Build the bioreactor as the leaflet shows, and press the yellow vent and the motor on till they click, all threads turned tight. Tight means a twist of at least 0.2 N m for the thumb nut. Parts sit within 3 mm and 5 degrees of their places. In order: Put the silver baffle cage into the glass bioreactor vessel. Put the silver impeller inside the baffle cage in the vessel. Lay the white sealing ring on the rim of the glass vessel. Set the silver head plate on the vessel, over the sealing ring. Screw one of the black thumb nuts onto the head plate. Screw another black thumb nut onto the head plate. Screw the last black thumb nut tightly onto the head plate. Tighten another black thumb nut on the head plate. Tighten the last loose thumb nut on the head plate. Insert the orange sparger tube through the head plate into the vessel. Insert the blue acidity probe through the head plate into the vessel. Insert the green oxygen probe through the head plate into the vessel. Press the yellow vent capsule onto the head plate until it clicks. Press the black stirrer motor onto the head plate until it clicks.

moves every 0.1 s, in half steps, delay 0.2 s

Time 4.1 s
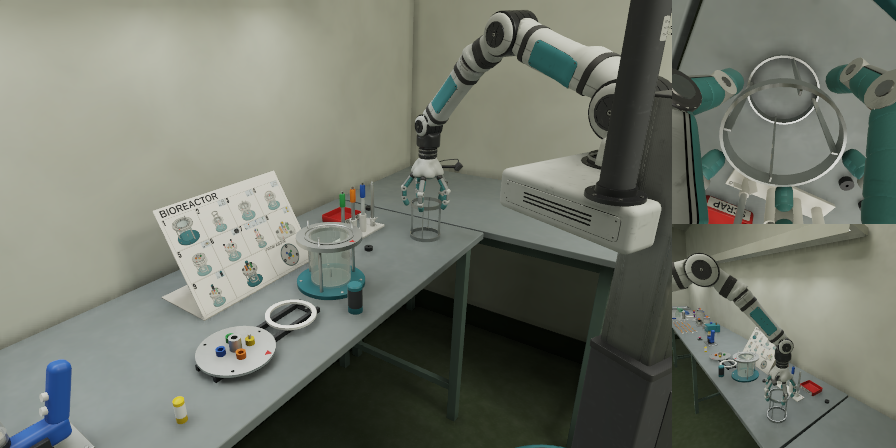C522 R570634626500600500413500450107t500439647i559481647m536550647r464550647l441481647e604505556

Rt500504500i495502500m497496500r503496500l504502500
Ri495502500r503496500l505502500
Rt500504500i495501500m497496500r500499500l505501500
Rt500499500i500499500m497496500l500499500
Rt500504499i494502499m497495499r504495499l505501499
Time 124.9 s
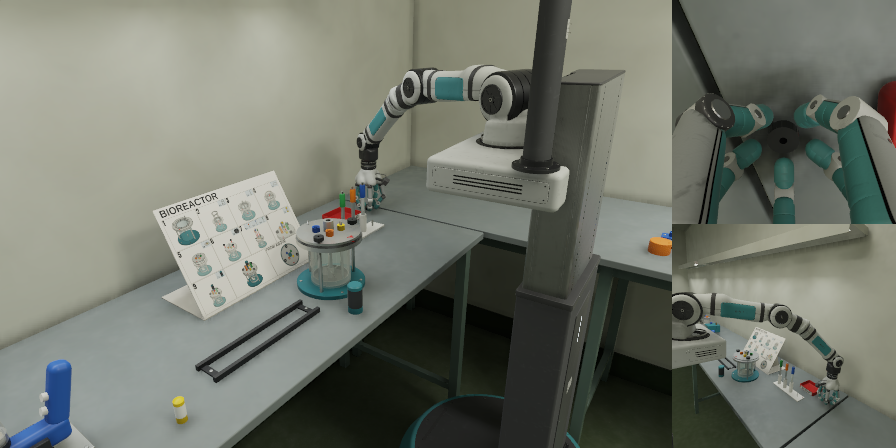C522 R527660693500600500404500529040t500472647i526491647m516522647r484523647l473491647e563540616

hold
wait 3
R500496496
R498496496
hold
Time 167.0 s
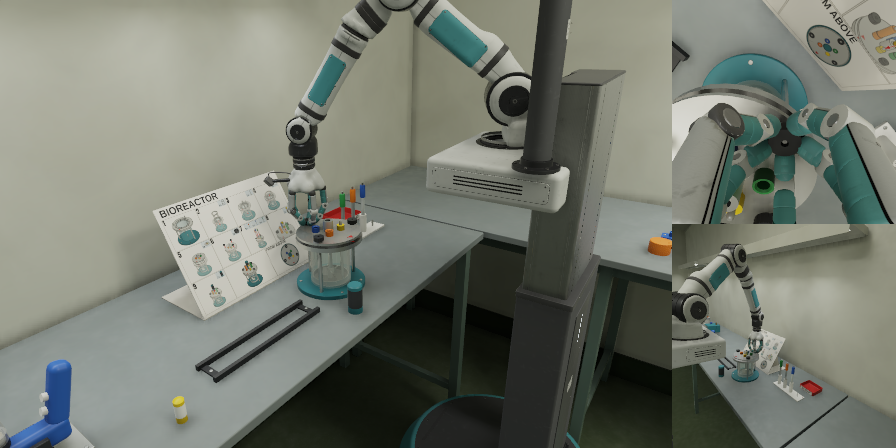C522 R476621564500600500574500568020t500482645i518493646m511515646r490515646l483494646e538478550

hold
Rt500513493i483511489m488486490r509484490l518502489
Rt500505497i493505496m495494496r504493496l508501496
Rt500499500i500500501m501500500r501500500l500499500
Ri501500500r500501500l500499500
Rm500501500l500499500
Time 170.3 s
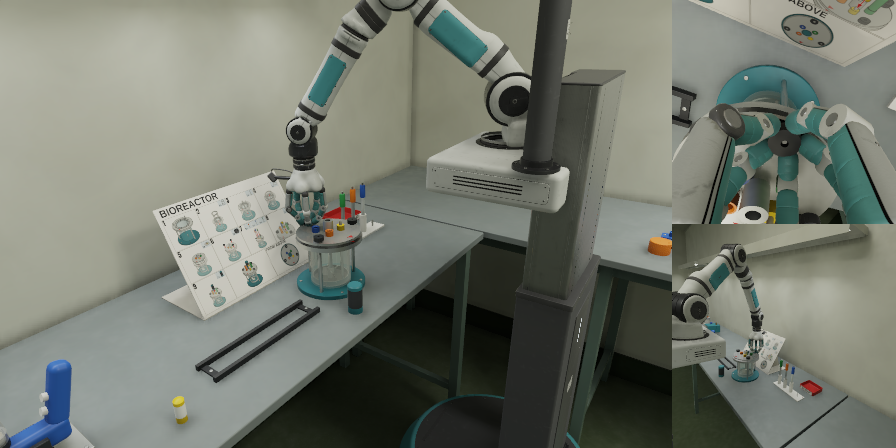C522 R476621564500600500596500528021t500481646i518492646m513513646r493516646l483497646e538478550

R502496500500520500500m482486487r506478487
R502496502500518502500
R502496502500518502500i480513487l522498488
R502496502500518500500i481514487m482486487r505477487
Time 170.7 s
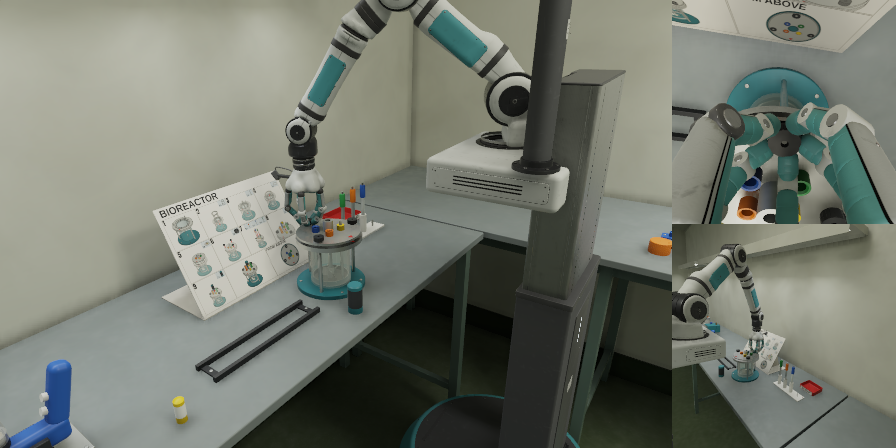C522 R476621564500600500600500509021t500482646i518492646m513513646r493516646l483497646e538478550

R502496502500512500500
R502496502500506500500
hold
Rm481486487r505477487
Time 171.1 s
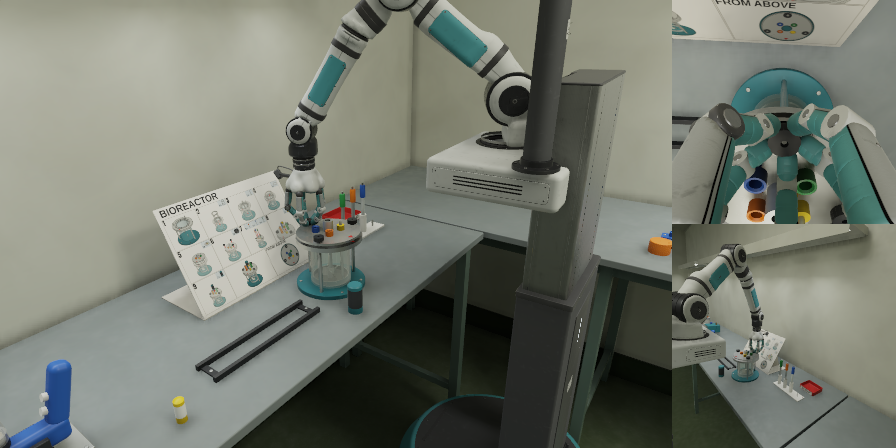C522 R476621564500600500600500499020t500481646i518494646m512514646r492516646l483495646e538478550

Rt501513493i482509489m484487489r505480488l519500489
Rt500505497i493504496m493495496r502491496l508500496
Rt500499500i500499500m501500500r501500500l500501500
Ri501500500r500501500l499500500
Rm500501500
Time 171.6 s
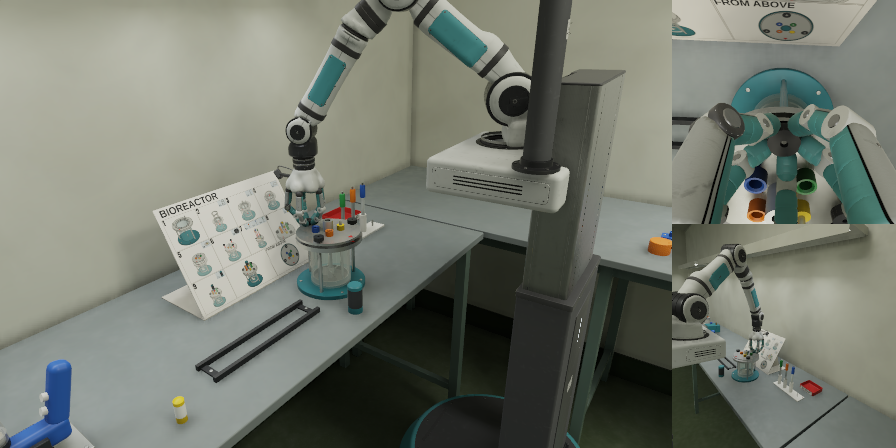C522 R476621564500600500600500499022t500481646i518494646m512514646r491516646l482495646e538478550

Rt500500499i501500499m500501499r499500499l500499499
Rt500498499i502500499m501502499r499501499l499498499
Rt500496500i503499500m502503499r498502499l498498499
Rt500497500r498501499
Rt500499500m501501500
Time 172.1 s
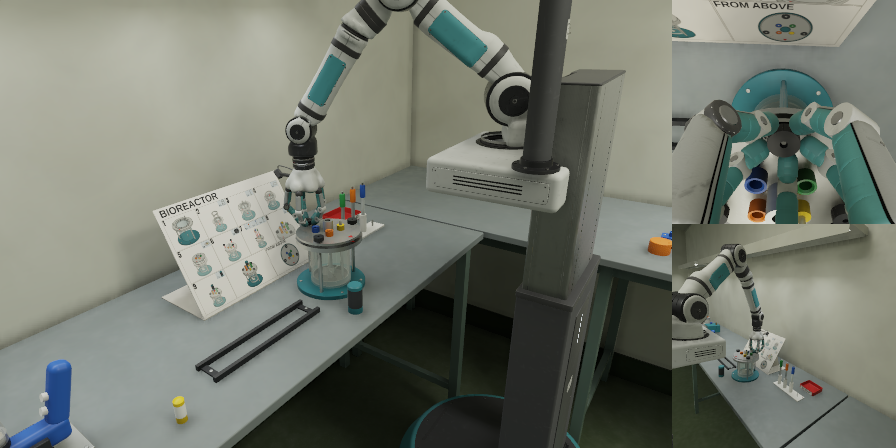C522 R476621564500600500600500499028t500478646i521494646m514516646r490519646l479494646e538478550

Rm500501501r498501501l498499501
Rt500499501i501499501m500502501r497500501
Rm499502501
hold
Ri501500500
Rt500499500m500501500r499501500l499499500
R504484500i502500500m501501500l498499500
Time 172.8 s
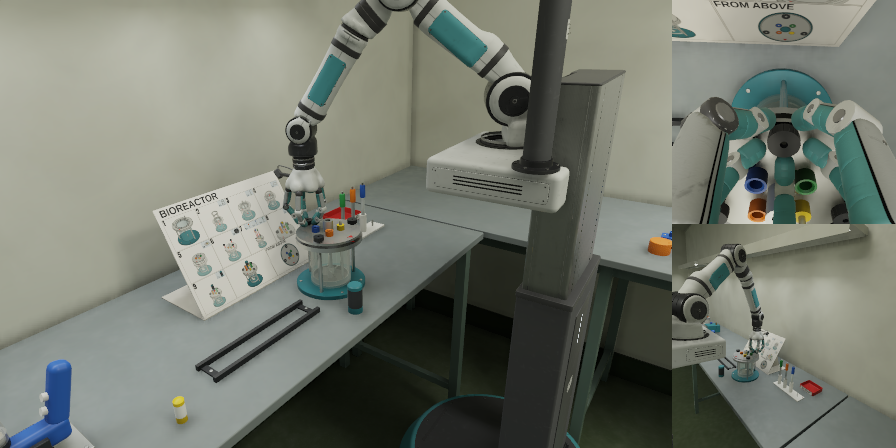C522 R476621564500600500600500499033t500475647i523492647m515520647r486520646l477493646e538478550

R504464500500498500500t500499500r499501500
R508460499500470500500r499501500
R514466499500436500500
R518478500500416500500
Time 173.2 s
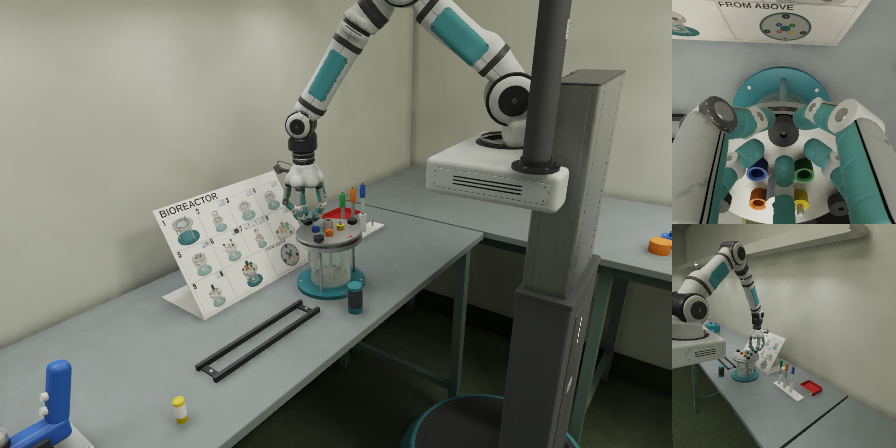C522 R476615564500600500600500507035t500474647i525492647m515521647r485521646l475492646e541475549

R520490500500406500500
R520496500500402500500
R520498498500402500500
R522498498498404500500
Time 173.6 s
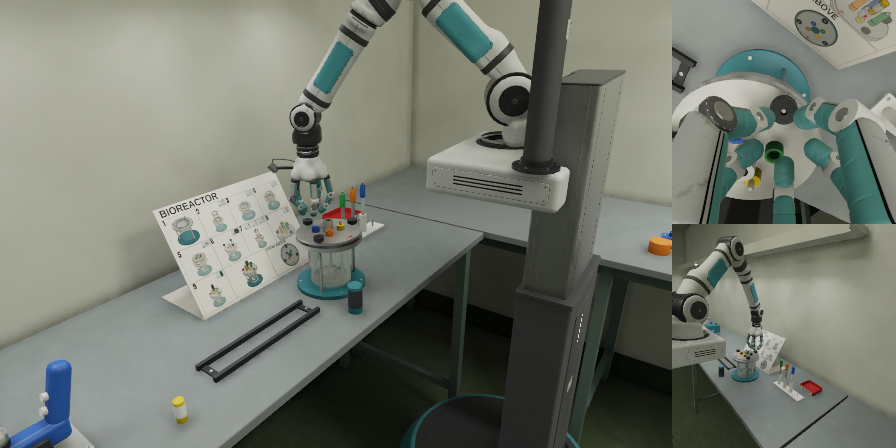C522 R480613564500600500573500568036t500474647i525492647m515521647r485521646l475492646e544472549

R522498500498404500500
R520498500500402500500
R520498500500402500500
R520498498500402500500
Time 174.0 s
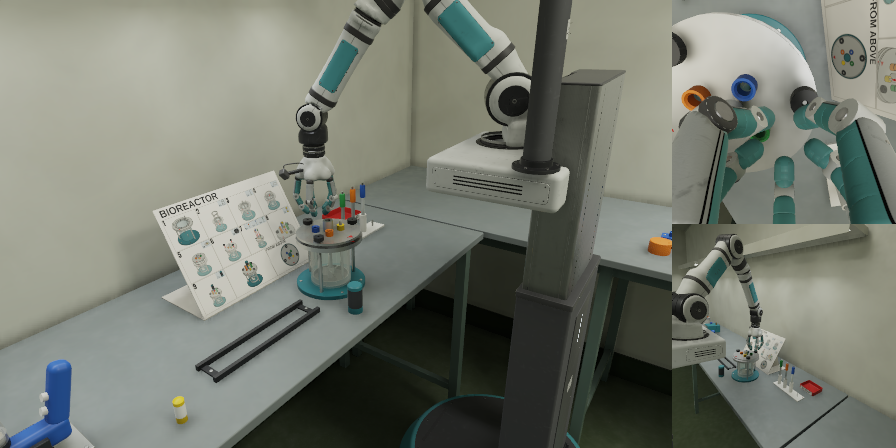C522 R484613563500600500518500598036t500474647i525492647m515521647r485521646l475492646e545470549

R520498498500402500500
R522498498500402500500
R522498500500404500500
R520498500500404500500
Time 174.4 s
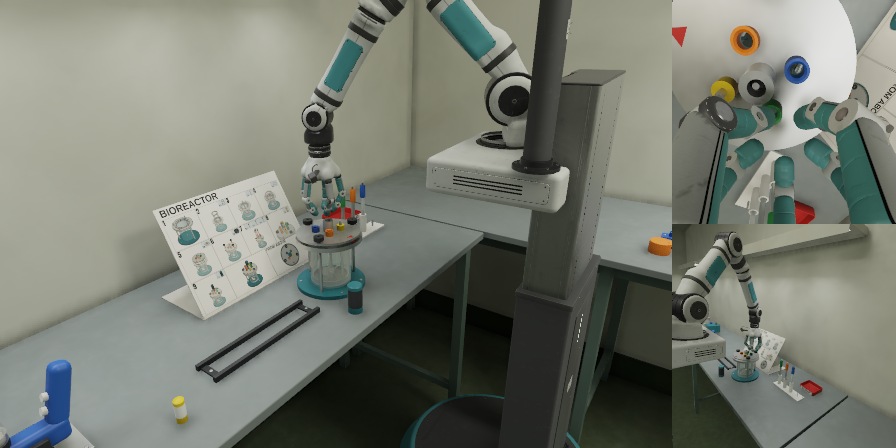C522 R487613563500600500448500585036t500474647i525492647m515521647r485521646l475492646e547469549

R520498498500402500500
R520498498500402500500
R520498500500402500500
R520498500500402500500
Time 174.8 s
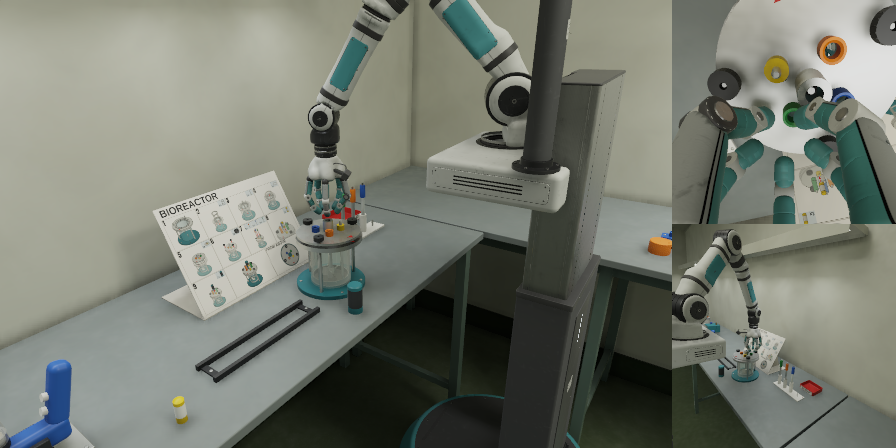C522 R492613563500600500402500520036t500474647i525492647m515521647r485521646l475492646e550467548

R520498498500402500500
R522498498500404500500
R520498500500404500500
R520498500500402500500
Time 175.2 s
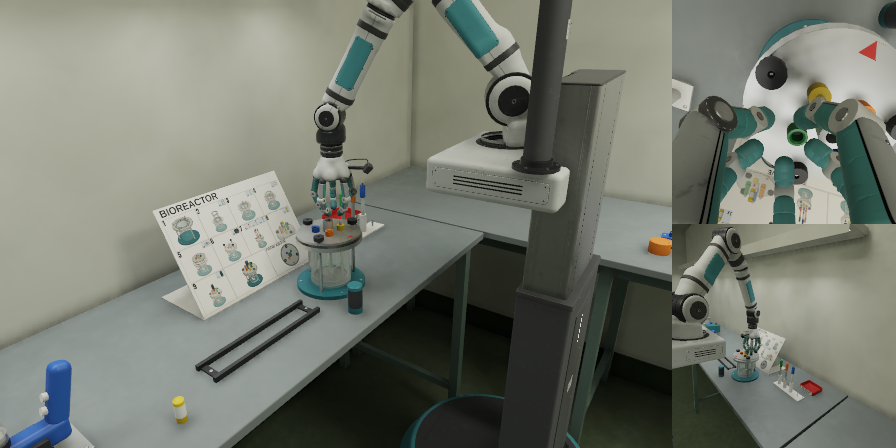C522 R495613562500600500410500457036t500474647i525492647m515521647r485521646l475492646e551466548

R520498498500402500500
R522498498500402500500
R522498500500402500500
R520498500500402500500
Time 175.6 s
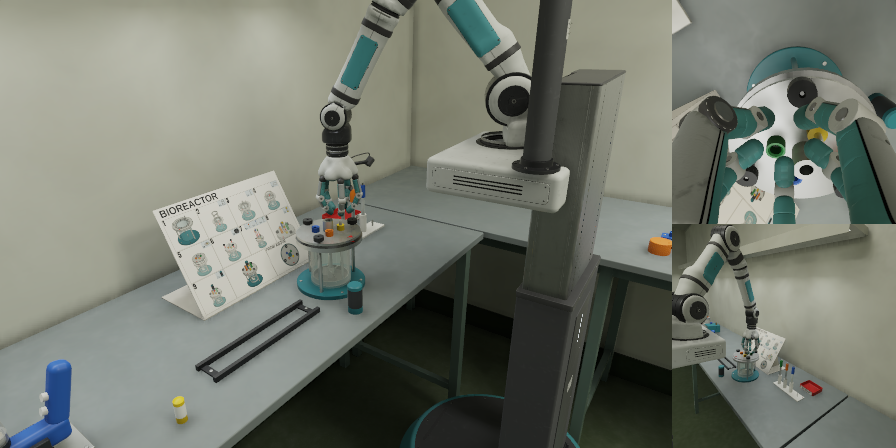C522 R500613562500600500470500405036t500474647i525492647m515521647r485521646l475492646e553465548

R520498500500404500500
R520500498500406500500
R520500500500410500500
R518502500500424500500
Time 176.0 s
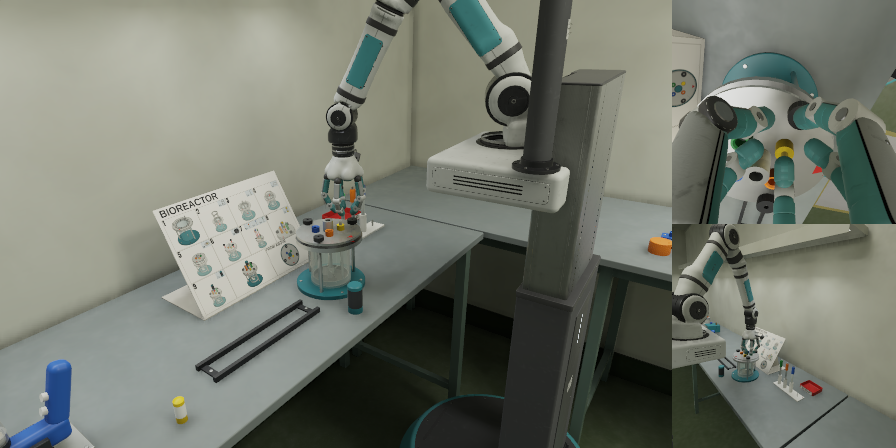C522 R503613562500600500532500405036t500474647i525492647m515521647r485521646l475492646e555464548

R514502499500438502500
R510502499500452502500
R510504501500466500500
R508510501500474500500
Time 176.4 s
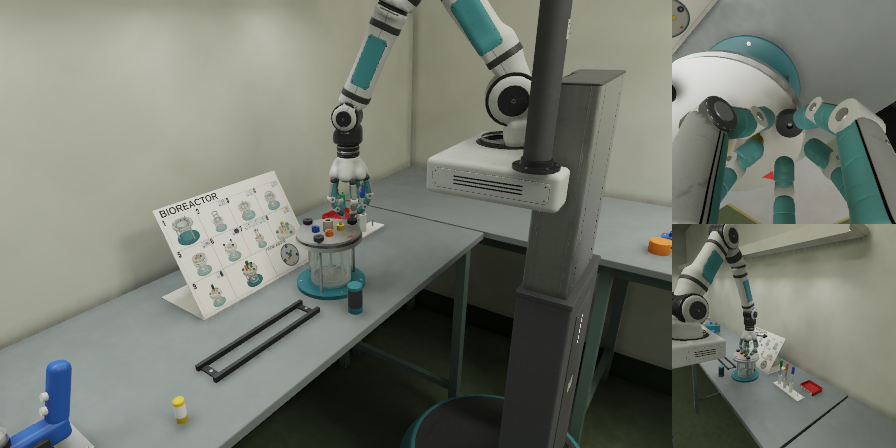C522 R506614562500600500576500435036t500474647i525492647m515521647r485521646l475492646e556463548

R506514501500478500500
R506518499500486500500
R504520498
R504514500
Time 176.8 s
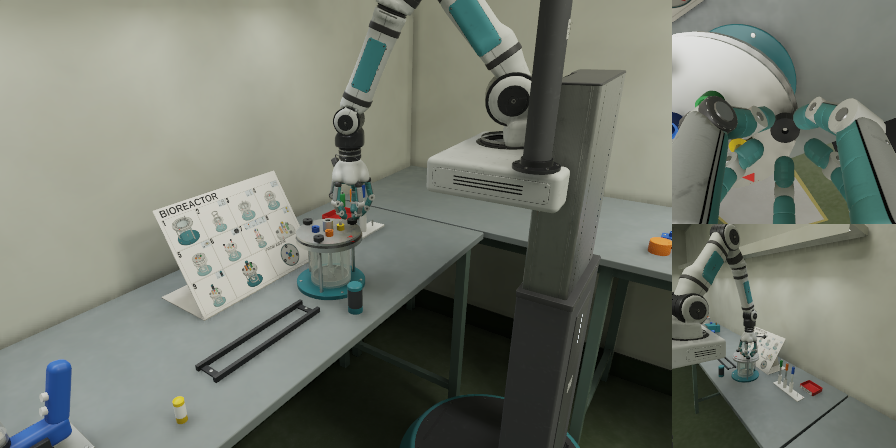C522 R507616562500600500587500451036t500474647i525492647m515521647r485521646l475492646e555464549

hold
hold
hold
R502500500t500503500i496501500m498497500r501498500l502501500
R502504500t500505500i494502500m497496500r502496500l504501500
